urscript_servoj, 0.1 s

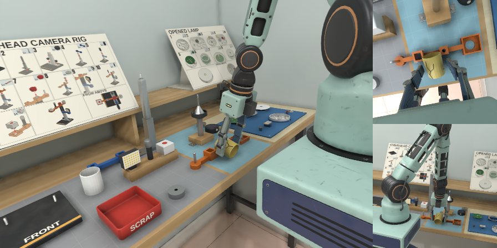R joints 42 33 19 135 -70 3 -142, 402 -125 892, 25 3 -97, 10 -99 -1, 72. Torso joints 433. Base. Camera -57 391 1227, 74 -57 -35, -64 -77 -9
servoj([0.7262, 0.5821, 0.3358, 2.3591, -1.2272, 0.0442, -2.4851])
rq_move(122)
set_torso([0.433])
set_base([0.000, 0.000, 0.0000])

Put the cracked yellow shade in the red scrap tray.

servoj([0.7167, 0.5799, 0.3272, 2.3614, -1.2272, 0.0391, -2.4815])
rq_move(165)
